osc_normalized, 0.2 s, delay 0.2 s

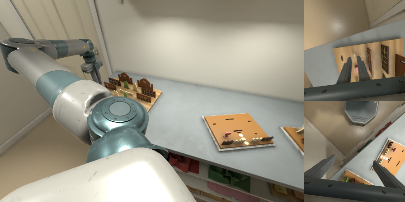R 601 -25 300, 0 0 -100, 0 100 0, 128. L -8 891 94, 0 0 -100, 74 67 0, 18. Base. Head 69 43. Camera 82 81 604, 26 68 -68, 93 -36 0

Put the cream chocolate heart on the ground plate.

[0.000, 0.000, 0.000, 0.000, 0.000, 0.000, -1.00, 0.009, 0.002, -0.113, 0.000, 0.000, 0.000, 0.72, 0.000, 0.000, 0.000, 0.000, 0.000]
